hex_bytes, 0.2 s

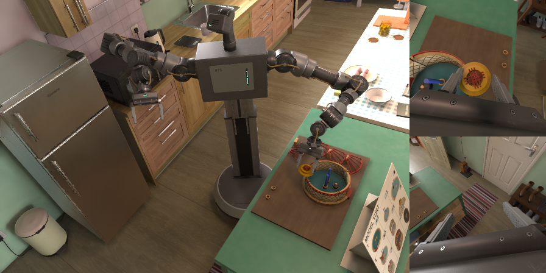R -399 900 1058, 7 64 -77, -94 -21 -27, 110. L 309 1275 987, -35 80 -49, -82 -2 57, 64. Base. Camera 1437, -11 70 71, 99 15 0

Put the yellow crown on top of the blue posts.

8008008008008008000007C866C7316FB7F896082C800800800
